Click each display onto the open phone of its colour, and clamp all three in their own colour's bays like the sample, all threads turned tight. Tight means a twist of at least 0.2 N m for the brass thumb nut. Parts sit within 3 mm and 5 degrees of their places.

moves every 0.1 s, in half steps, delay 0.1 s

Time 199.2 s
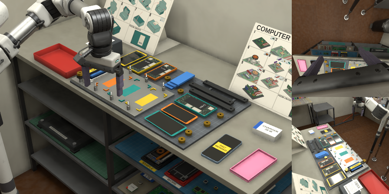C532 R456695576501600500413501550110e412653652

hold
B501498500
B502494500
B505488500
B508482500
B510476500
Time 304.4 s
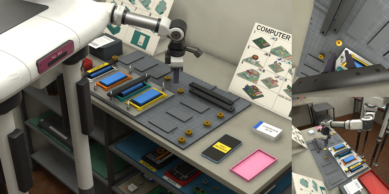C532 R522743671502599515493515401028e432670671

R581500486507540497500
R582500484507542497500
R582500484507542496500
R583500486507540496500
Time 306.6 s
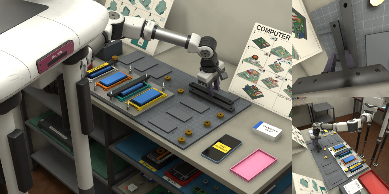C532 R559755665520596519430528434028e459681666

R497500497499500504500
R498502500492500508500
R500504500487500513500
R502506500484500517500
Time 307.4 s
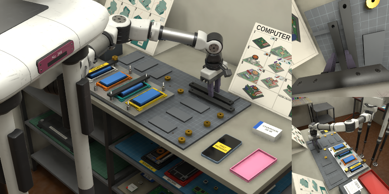C532 R558756665506600505427508432028e466684663

R500512502
R500508502
hold
hold
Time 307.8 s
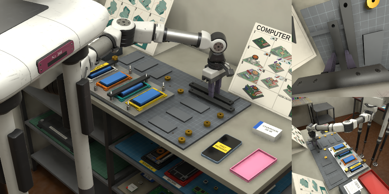C532 R559758665501600500427501432028e469687661

R500500500500500500493
hold
hold
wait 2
R500500500500500500493
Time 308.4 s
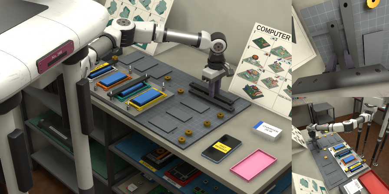C532 R559758665501600500427501432023e469687661

hold
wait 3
R500488500
R500472500
R498446500
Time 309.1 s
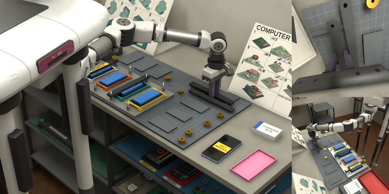C532 R559757665501600500427501432023e469686661

R496430499500498500500
R486436499500492500500
R474452498500484500500
R459474499500472500500
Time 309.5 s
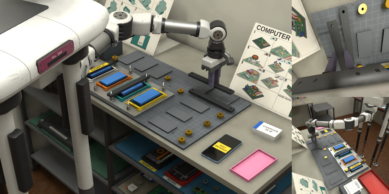C532 R557745664501600501430501429023e467680662

R451486499500464500500
R445496498500460500500
R443498497500460500500
R441500497500460502500
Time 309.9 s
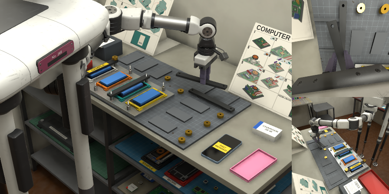C532 R547742664501600501449502414023e458676666

R441500497500460502500
R441500497500460500500
R441500497500460500500
R443500497498460500500
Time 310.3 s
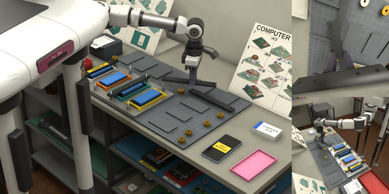C532 R535742663501600502475502403023e447673669

R443500497498460501500
R441500497500460500500
R441500497500460500500e445492506
R441500497500460500500
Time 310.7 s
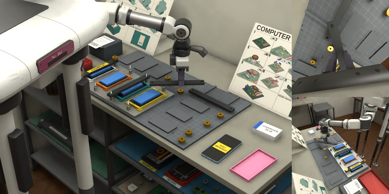C532 R523742663501600501503501400023e436670671

R443500497500460502500
R443500497500460500500
R441498497500460500500
R441498497500460500500
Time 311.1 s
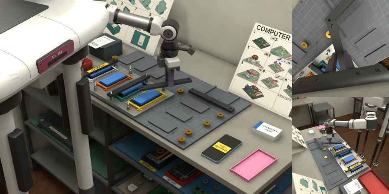C532 R511743662501600502531501405023e425668671

R443500497500460500500
R445502498500460500500
R447502498500462500500
R456506496498466501500
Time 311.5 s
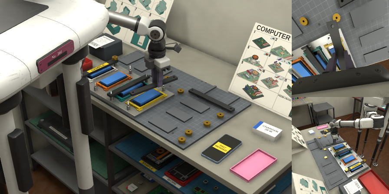C532 R500743661501600502557501418023e413665670

R464510498498474501500
R478514499500486500500
R488516499
R497510497500500500500
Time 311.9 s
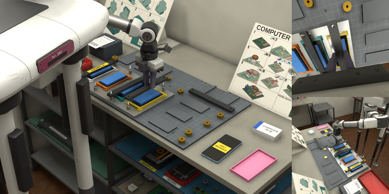C532 R493745661501600502569501427023e407664669

R500504500
hold
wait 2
R500502500
R500506500
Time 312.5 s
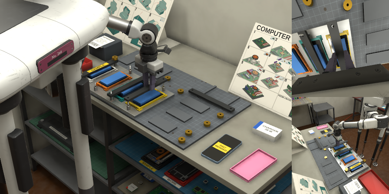C532 R493746661500600501569501427023e406665669

R500508498
R500510498
R498512500
R498514500
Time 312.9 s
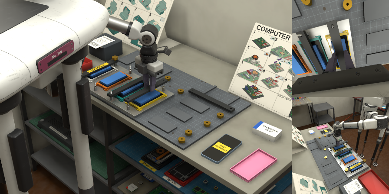C532 R493747661501600501568501427023e407665669

R500516500
R500518500
R500516500
R500514500
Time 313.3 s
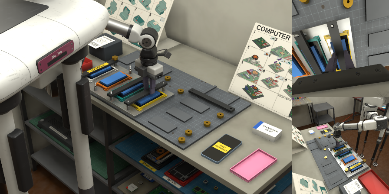C532 R493751661500600501568501427023e407667670

hold
hold
hold
R500500500500500500510
R500500500500500500508
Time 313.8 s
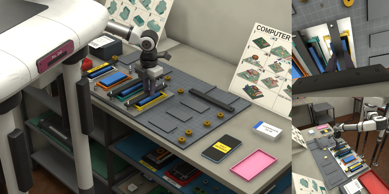C532 R493753661500600501568501427023e407668670

hold
hold
hold
hold
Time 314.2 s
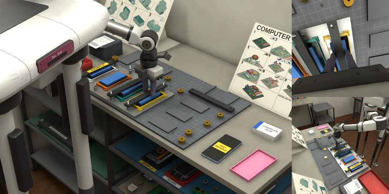C532 R493753661500600501569501427031e408668670

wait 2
R500488500
R502474500
R508460500500502500500
R519456498500508500500
R534466496500522500500
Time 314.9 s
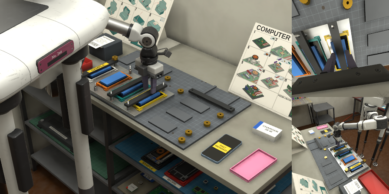C532 R494748661501600501568501427031e407666669

R546482494500534500500
R555494492500540502500
R560500491500540502500
R564502490500542500500
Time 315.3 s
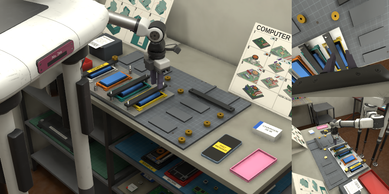C532 R502743660500600501552501415031e415665670

R563502492500542500500
R563500492500542500500
R563500492500540500500
R564500490500540498500
